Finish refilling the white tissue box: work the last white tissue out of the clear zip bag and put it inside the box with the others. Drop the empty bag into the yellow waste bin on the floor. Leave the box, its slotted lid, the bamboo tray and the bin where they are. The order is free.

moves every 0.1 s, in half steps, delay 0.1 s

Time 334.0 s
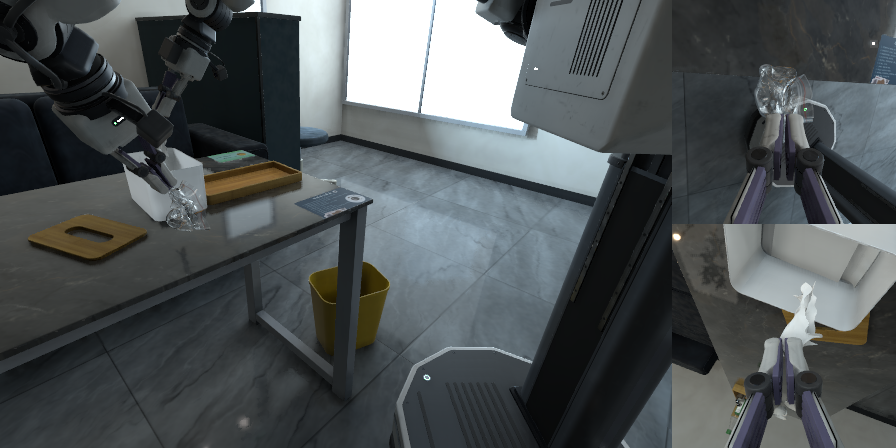C526 R412530444450585483576534445002e510448452 L442540365516586548555452568002e507463334

hold
hold
hold
hold
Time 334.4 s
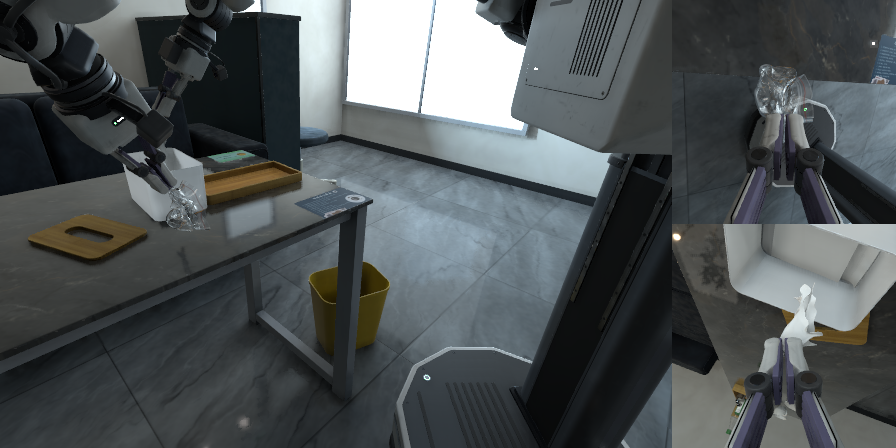C526 R412530444450585483576534445002e510448452 L442540365516586548555452568002e507463334

hold
hold
hold
hold
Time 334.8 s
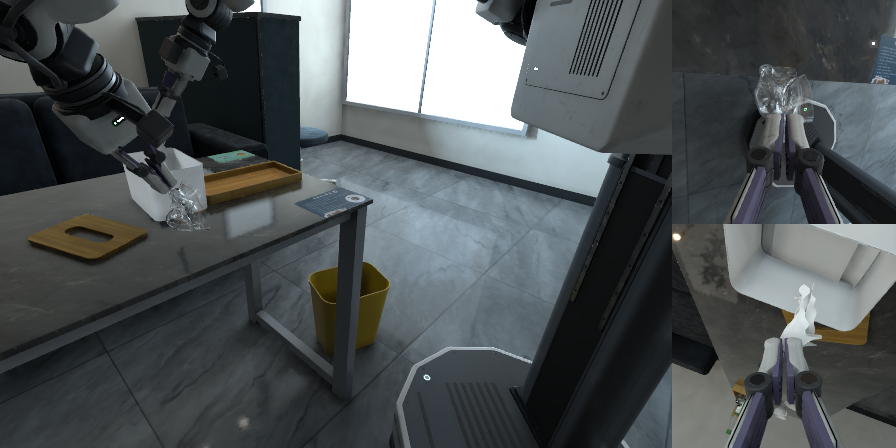C526 R412530444450585483576534445002e510448452 L442540365516586548555452568002e507463334

hold
hold
hold
hold
